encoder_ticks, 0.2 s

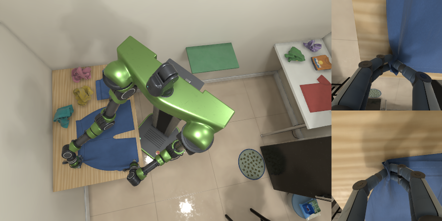R joints 16 25 51 41 -62 101, 621 -309 22, -1 0 -100, -67 -74 0, 0, tips 0 -5 145, 12 12 146, -12 13 146. L joints -17 0 85 36 -102 66, 390 58 24, 0 0 -100, -69 -72 0, 0, tips 0 19 143, 12 5 144, -12 4 143. Torso joints 753. Base. Camera 294 127 1524, -28 -11 -95, -61 79 9
2230,2327,2629,2510,1338,3199,0,0,-5,145,12,12,146,-12,13,146,1850,2044,3012,2458,889,2795,0,0,19,143,12,5,144,-12,4,143,753,0,0,2048

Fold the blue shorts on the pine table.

2233,2319,2658,2504,1320,3211,0,0,26,124,12,-12,134,-12,-13,134,1846,2039,3039,2462,872,2811,0,0,-6,131,12,24,132,-12,20,133,753,0,0,2048
